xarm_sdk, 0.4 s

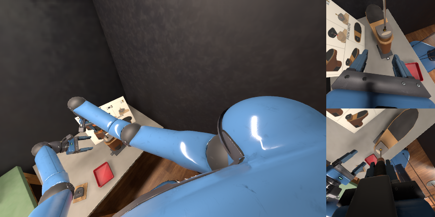R 617 130 374, 0 0 -100, -22 -98 0, 30. L 626 241 252, 9 -72 -69, -97 9 -22, 70. Base. Camera 97 -39 986, 56 -33 -76, -51 -86 0
right.set_servo_cartesian([616.7, 130.5, 373.7, 179.8, 0.1, -12.8])
right.set_gripper_position(273)
left.set_servo_cartesian([626.0, 241.1, 251.7, -162.5, -43.6, -107.7])
left.set_gripper_position(633)
base.move(0.0, 0.0, 0.0)

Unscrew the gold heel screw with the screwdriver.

right.set_servo_cartesian([617.4, 129.0, 372.9, 180.1, 0.1, -66.4])
right.set_gripper_position(0)
left.set_servo_cartesian([625.9, 241.1, 251.7, -162.5, -43.6, -107.7])
base.move(0.1, 0.0, 0.0)
